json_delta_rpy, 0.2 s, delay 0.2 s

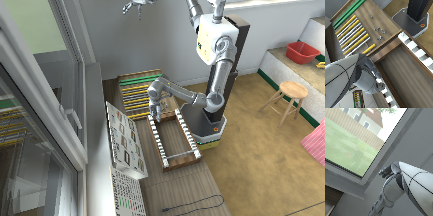R 589 -353 493, 43 0 -90, 89 -15 43, 104, tips 9 -10 133, 25 112 135, 7 113 135, -11 113 131. L 604 435 144, 3 58 -82, -3 82 58, 6, tips 16 -35 135, 17 -66 135, 6 -47 80, -11 -43 71. Base. Camera 810 1207 1101, -20 -66 -73, -96 28 0

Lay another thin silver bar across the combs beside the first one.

{"right": {"position": {"x": 0.1, "y": -0.3, "z": -0.1}}, "left": {"position": {"x": 13.8, "y": -44.3, "z": -1.7}, "rotation": {"roll": -1.3, "pitch": -0.1, "yaw": 0.1}, "grip": 0.05}}
